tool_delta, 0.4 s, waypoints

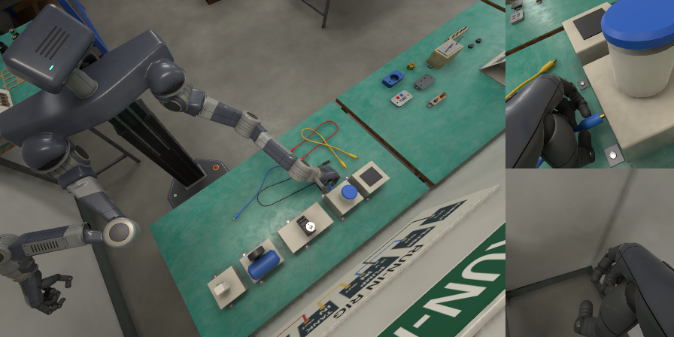R -699 775 -97, 37 93 -6, -16 0 -99, 15, tips 17 26 107, 17 68 108, 6 43 75, -10 41 66, -21 39 60. L 225 969 295, 18 94 -29, -84 0 -55, 6, tips 8 -32 104, 18 -61 109, 6 -45 63, -11 -43 56, -22 -41 51. Base. Camera 1004, -10 92 38, 99 11 0

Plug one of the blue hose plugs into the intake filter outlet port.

R499499499500500500499t500500500i499500500m500500500r500500500l500500500 L484502493501504499494t512476488i505525484m500502505r501502505l501502504 B500500501
